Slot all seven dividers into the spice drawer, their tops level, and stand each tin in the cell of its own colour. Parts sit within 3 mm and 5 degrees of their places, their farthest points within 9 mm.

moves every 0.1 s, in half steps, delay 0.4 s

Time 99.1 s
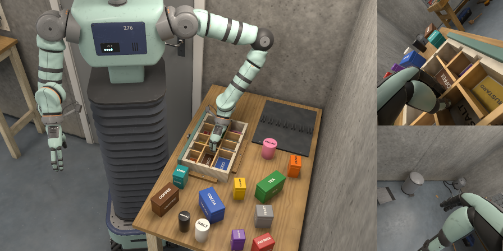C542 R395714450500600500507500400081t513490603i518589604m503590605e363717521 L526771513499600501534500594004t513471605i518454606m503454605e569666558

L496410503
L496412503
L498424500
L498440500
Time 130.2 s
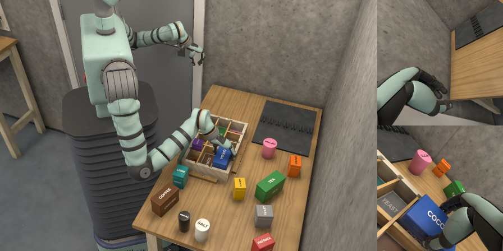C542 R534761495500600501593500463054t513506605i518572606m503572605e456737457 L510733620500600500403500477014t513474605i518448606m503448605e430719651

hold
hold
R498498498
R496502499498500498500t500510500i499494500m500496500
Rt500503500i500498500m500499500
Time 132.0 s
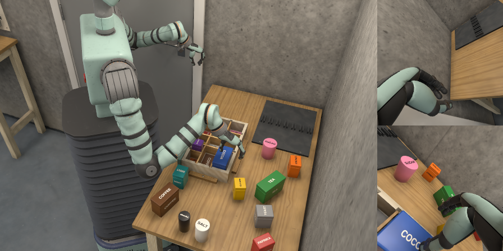C542 R543752489501600501591500457066t513500605i518578606m503578606e464736460 L510733620500600500403500477014t513474605i518448606m503448605e430720651

R576502443498532498500e566466506
R573506446498530498500e563462502
R552516459500520498500
R530520475500508498500
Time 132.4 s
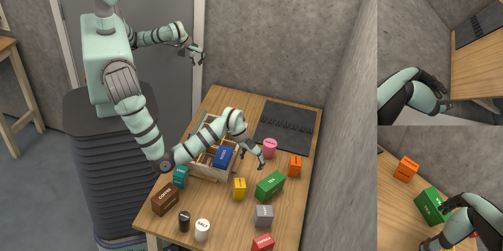C542 R561751476500600501577501436066t513500605i518578606m503578606e477732463 L510733620500600500403500477014t513474605i518448606m503448605e430719651

R512510488
R501500496
hold
hold
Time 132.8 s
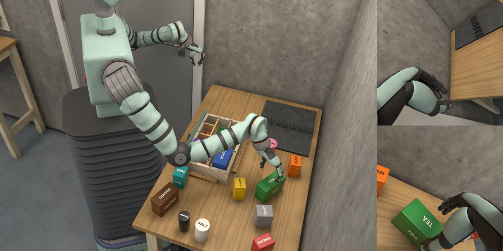C542 R575753466499600500563501422066t513500605i518578606m503578606e490725463 L511733620500600500403500477014t513474605i518448606m503448605e430720651

R498514500
R498532500t500502500m500498500
R498534498t500504500i500497500m500495500
R498530498
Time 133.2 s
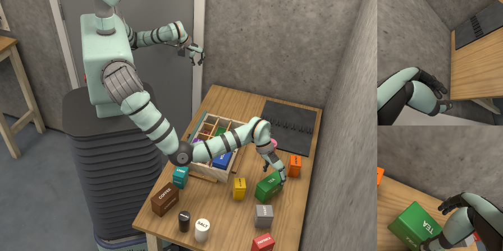C542 R578756463500600500562500421066t513500605i518578606m503578606e491724463 L510733620500600500403500477014t513474605i518448606m503448605e430720651

R498516500t500504500m500496500
R498502500t500504500i500497500
Rt500501500i500501500
Rt500505500i500498500m500498500
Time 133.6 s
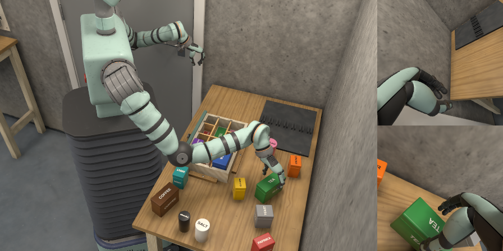C542 R578761463500600500562500421063t513502605i518577606m503577606e491724462 L510733620500600500403500477014t513474605i518448606m503448605e430720651

Rt499503500i500497500m500495500
Rt499504500i500497500
Rt500499500i500497500m500495500
Rt500499500i500497500m500494500
Ri500497500m500499500
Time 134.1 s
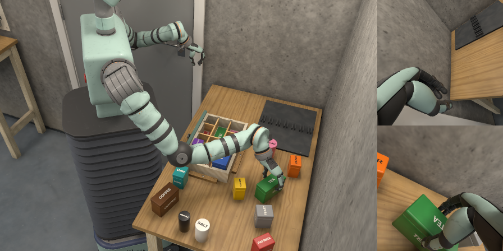C542 R578764463500600500562500421054t513507605i517574606m503572606e490724462 L510733620500600500403500477014t513474605i518448606m503448605e430720651

Ri500497500
Ri500496500
Ri500496500
Ri500495500
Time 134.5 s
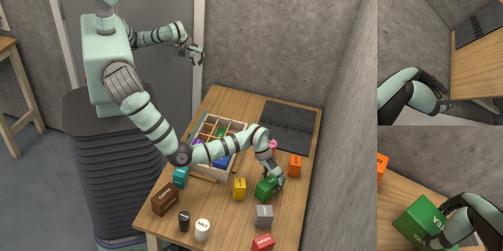C542 R578764463500600500562500421050t513507605i517570606m503567606e490724462 L510733620500600500403500477014t513474605i518448606m503448605e430720651

Rt500503500i500498499m500498499
Rt500509500i500495499m500496499
Rt501515499i500492499m500495499
hold
Rt501514499i500490499m500494499
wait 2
R498476500
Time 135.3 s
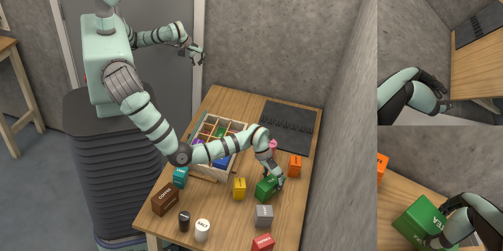C542 R578764463500600500562500421046t513508605i518566606m503567605e490724462 L510733620500600500403500477014t513474605i518448606m503448605e430720651

R498450500
R498428500
R494414503e513490508
R487414520e513494518
R476426542498494500500
R464452564498466500500
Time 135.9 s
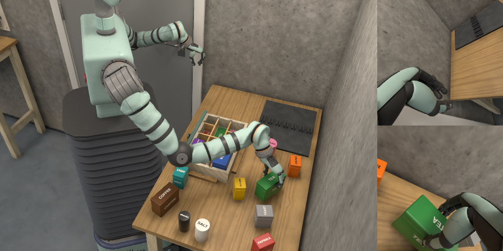C542 R578759463500600500562500421046t513508605i518565606m503566605e491724463 L511733620500600500403500477014t513474605i518448606m503448605e430720651

R458476580500436500500
R459490573500414502500e466508449
R463496560500402502500e470494424
R466498554502398502500
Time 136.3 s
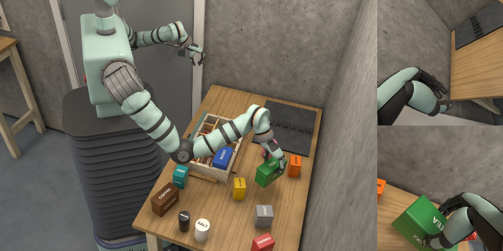C542 R575742468500600500563500422046t513508605i518565606m503566605e492724467 L510733620500600500403500477014t513474605i518448606m503448605e430719651

R468498554502398502500
R470498555502398502500
R469498558502398502500
R468496556502398502500e515478481
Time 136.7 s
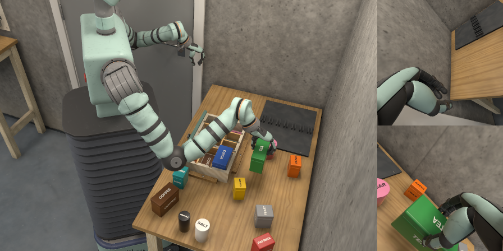C542 R567739484500600499596499472046t513508605i518565606m503566605e485726457 L510733620500600500403500477014t513474605i518448606m503448605e430719651

R468496554502398502500e526480500
R470496553502398502500e538478510
R470496555502398502500e548476523
R468496556502400502500e552476534
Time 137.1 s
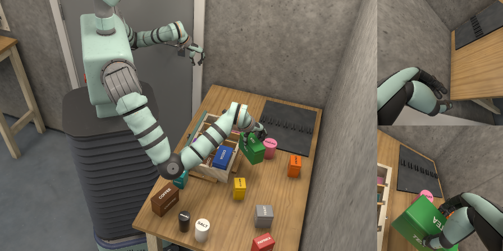C542 R560740496500600499588501548046t513508605i518565606m503566605e483721446 L510733620500600500403500477014t513474605i518448606m503448605e430719651

R468496556502400502500e556472546
R468496556500398500500e559468555
R468496556500398500500e561466565
R469496558500398502500e558464574
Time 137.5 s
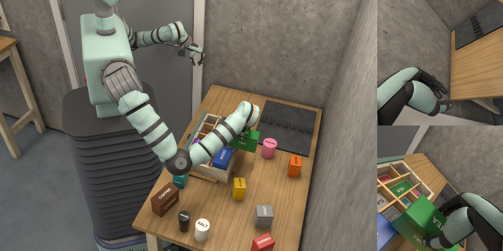C542 R554740508500600499529501596046t513508605i518565606m503566605e491717448 L510733620500600500403500477014t513474605i518448606m503448605e430720651

R467496562500402502500
R461494571500416500500
R454494578500434500500
R458496567500464500500
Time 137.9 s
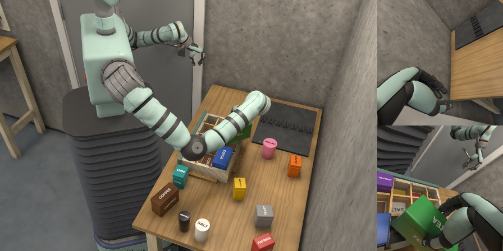C542 R547740520500600499453501588046t513508605i518565606m503566605e503710460 L510733620500600500403500477014t513474605i518448606m503448605e430719651

R469496549500490500500
R484496525
hold
hold
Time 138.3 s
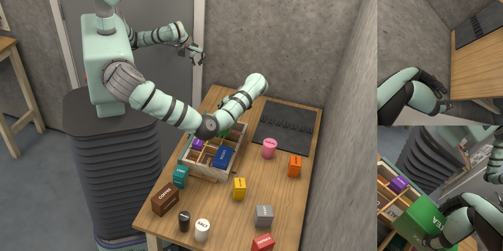C542 R539740536500600499409500542046t513508605i518565606m503566605e512704477 L511733620500600500403500476014t513474605i518448606m503448605e430720651

hold
hold
hold
hold
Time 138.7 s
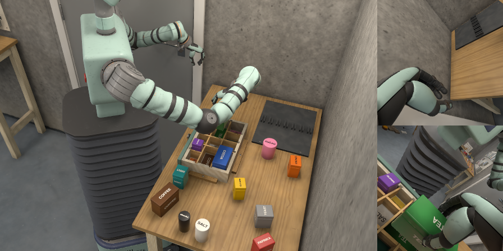C542 R535740543500600499407500537046t513508605i518565606m503566605e513704482 L510733620500600500403500477014t513474605i518448606m503448605e430720651

R497496496
hold
hold
hold
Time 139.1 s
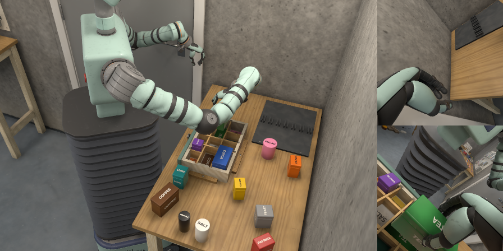C542 R536740543500600499407500537046t513508605i518565606m503566605e513704482 L510733620500600500403500477014t513474605i518448606m503448605e430720651

R498504498
R496514501502500500500
R494522501
R494528499502498498500e483524511
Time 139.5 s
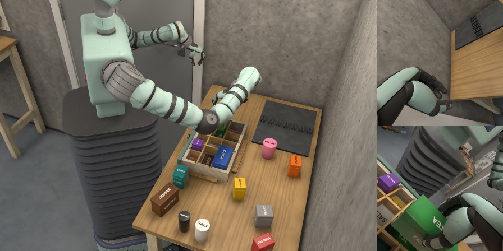C542 R536740542500600499407500537046t513508605i518565606m503566605e513704482 L510733620500600500403500477014t513474605i518448606m503448605e430720651

R496534499
R498542498
R500546498
R499546496t500515498m501495499
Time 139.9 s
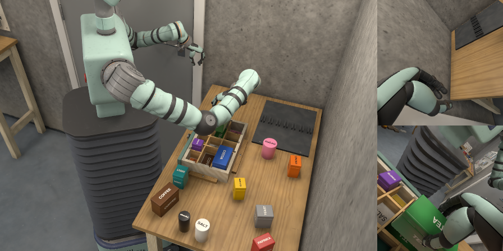C542 R535744543500600500407500538046t513508605i518565606m503566605e511706482 L510733620500600500403500477014t513474605i518448606m503448605e430720651

R497538496
R498528498
R498514498
R498502498
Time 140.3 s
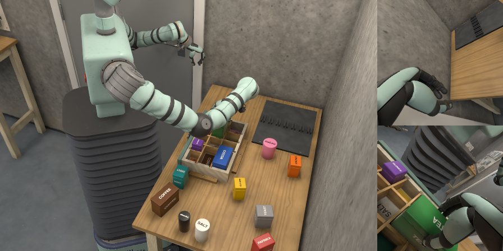C542 R535753542501600500407500537046t513508605i518565606m503566605e507711485 L510733620500600500403500477014t513474605i518448606m503448605e430719651

hold
hold
R500498500500502500500
R500502500498502502500t500511499i499493499m500496499
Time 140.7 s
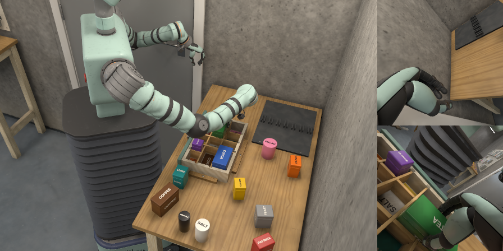C542 R535762542501600500407500537045t513508605i518565606m504566605e505714487 L510733620500600500403500477014t513474605i518448606m503448605e430720651

Rt500504500i500498500m500499500
R498498498t500499500i500501500m500501500
R498496498t500499500i500502500m500502500
R498492498t500499500i500502500m500503500
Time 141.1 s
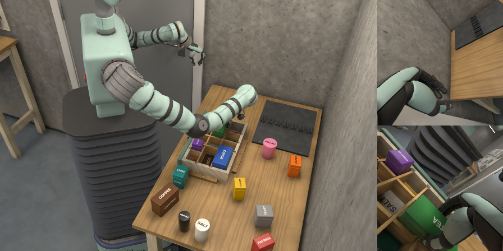C542 R535762542501600500407501537045t513508605i518565606m504566605e505714488 L510733620500600500403500477014t513474605i518448606m503448605e430719651

R498474498502500498500t500498500i500503500m500503500
R499454492t500497500i500503500m500503500
R502452463502502500500t500493500i500511500m500509500
R509462432502510500500t500489500i500515500m500514500
